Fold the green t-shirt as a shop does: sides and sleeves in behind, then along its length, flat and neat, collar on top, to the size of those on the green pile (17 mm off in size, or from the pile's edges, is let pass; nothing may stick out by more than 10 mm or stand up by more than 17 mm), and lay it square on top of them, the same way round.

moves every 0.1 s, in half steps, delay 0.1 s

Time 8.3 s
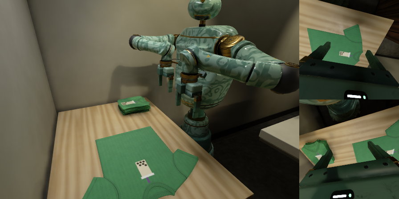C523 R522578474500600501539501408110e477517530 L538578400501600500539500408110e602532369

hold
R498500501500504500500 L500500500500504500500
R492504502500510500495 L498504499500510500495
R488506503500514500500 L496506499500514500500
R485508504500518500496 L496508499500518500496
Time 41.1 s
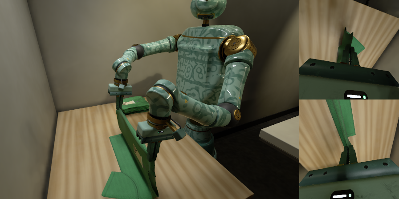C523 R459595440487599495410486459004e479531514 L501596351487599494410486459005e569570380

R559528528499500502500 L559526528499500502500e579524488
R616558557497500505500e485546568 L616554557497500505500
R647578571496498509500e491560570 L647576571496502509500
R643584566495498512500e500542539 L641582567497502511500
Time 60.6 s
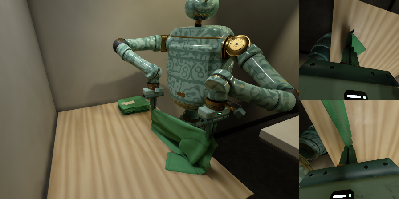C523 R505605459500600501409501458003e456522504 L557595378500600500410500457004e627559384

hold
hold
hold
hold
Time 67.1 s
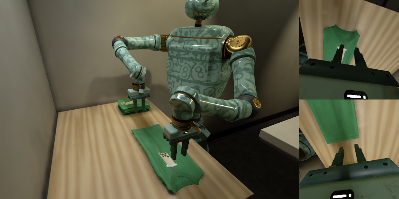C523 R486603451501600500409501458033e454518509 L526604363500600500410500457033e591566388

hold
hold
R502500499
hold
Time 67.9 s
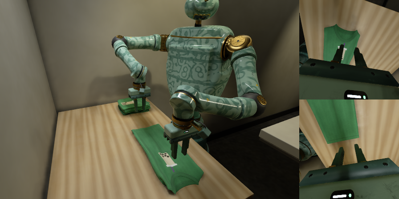C523 R487603451500600500409500458033e454518509 L526603363500600500410500457033e593563385

Le515452471
Le514452474
Le510452475
R501500502500500500514 L501498502500502500514e507452478
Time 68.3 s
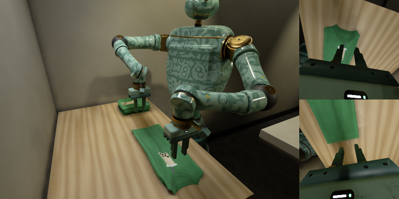C523 R487603451500600500409500458033e454518509 L526603363500600500410500457033e596553379

R506498498500504500500 L497498505500504500500e500464485
R515498496500510500500 L490498511501510502500e495484495
R523500494500516500500 L485500514502516501500
R527500493500518500500 L484500517500518500500
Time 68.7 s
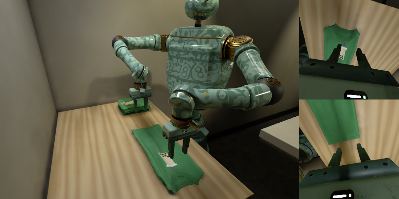C523 R489603450500600500407500464047e454519507 L524603365500600500407500463047e596546376

R529502492500520500500 L482500519500520500500
R532502490500522500500 L479500522500522500500
R534502489500524500500 L479500522500524500500
R536504487500526500500 L479502522500526500500
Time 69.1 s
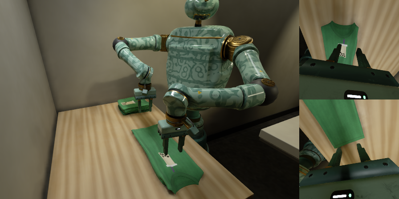C523 R495603448500600500403500477047e456520504 L521604368500600500403500476047e593547377

R537504484500528500500 L477504524500528500500
R539506484500528500500 L476504527500530500500
R539506482500530500500 L476506529498530501500
R541508481500532500500 L476506529498532501500
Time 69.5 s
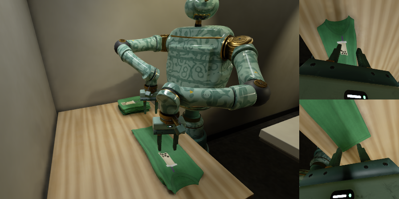C523 R502604445500600500400500497047e459523499 L516604373500600500400500496047e588548378

R540508479500532500500 L478508528500532500500
R540510479500532500500 L478510528500534500500
R540512477498534501500 L479512530500534500500
R539512475498534501500 L479512530501534502500
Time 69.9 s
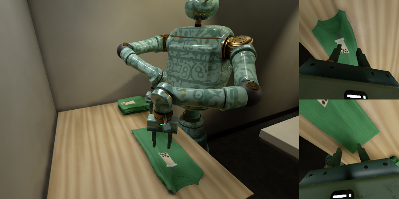C523 R511606441500600500402500520047e464527492 L511607379500600500402500520047e584550381

R539514473500534500500 L480512528500534500500
R538514472500534500500 L481514530500534500500
R536516472500534500500 L483516529500534500500
R534518473498534501500 L485516529499534502500
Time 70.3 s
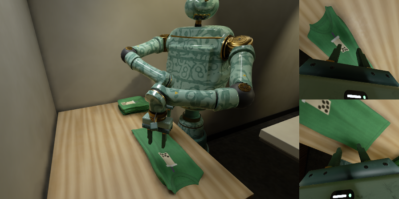C523 R519609435500600501410499544047e470532486 L507610385500600500410500544047e579553383

R532518471498534501500 L486516526499534502500
R532518471498532501500 L488518526500534500500
R527518470500532500500 L490520525500532500500
R527520470499530498500 L490520525500530500500
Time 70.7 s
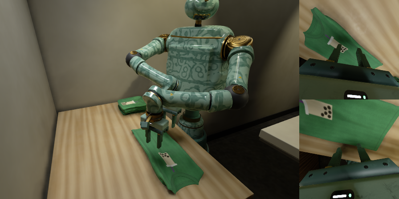C523 R525613429499600500423499564047e477538481 L504613390500600500424500565047e576555386

R525518471498530499500 L491518523500530500500
R524518471498528501500 L491518523500528500500
R520518474498526501500 L493518522499526502500
R518518475500524500500 L495518520498524501500
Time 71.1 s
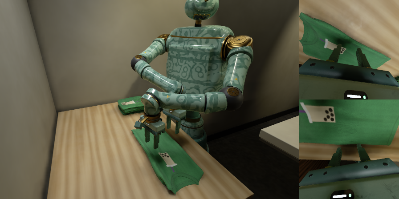C523 R530618423500600500439500579047e485542477 L502618395500600500439500579047e574558389

R517518477500522500500 L496516517500524500500
R517516477498520501500 L496516516500522500500
R515514479498518501500 L497516513500518500500
R511512480500518500500 L500514515500516500500
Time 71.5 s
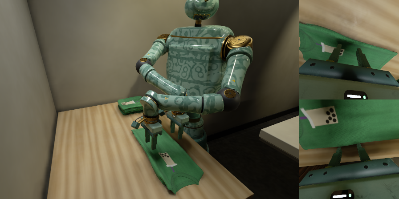C523 R534621418500600500452500588047e492546474 L501621398500600500453500588047e573560391

R507508488500512500500 L501508510500512500500e500498500
R505504495
hold
hold
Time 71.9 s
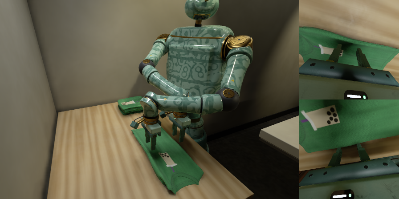C523 R535623415500600501458499591047e496548473 L501623400500600500459500591047e572560392

L500500500
R498502501 L498504501
R499508502 L498510501
R497514503 L498516499
R497518503498502501500 L498520499
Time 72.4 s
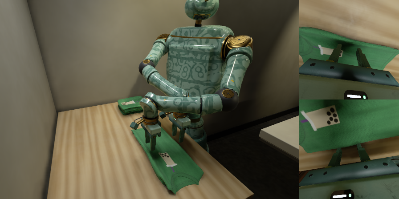C523 R535624415500600500458500591047e496548473 L501624400500600500459500591047e572561392

R497522503 L498524499
R499526502 L498526499
R498526501 L498526499
R500524500 L498524501
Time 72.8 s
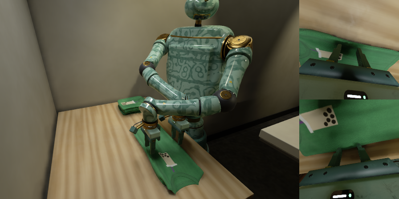C523 R534629416500600500459500591047e497552474 L500630399500600500459500591047e571563395

R501520502 L501520502
R499516502 L500516500e500498500
L500508500
R500502500
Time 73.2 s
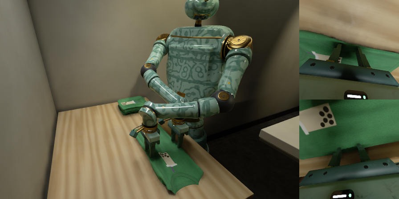C523 R534633416500600500459500591047e498553474 L500634399500600500459500591047e570564396

hold
hold
L500500500
R500504500 L500506500
R500510500 L500510500
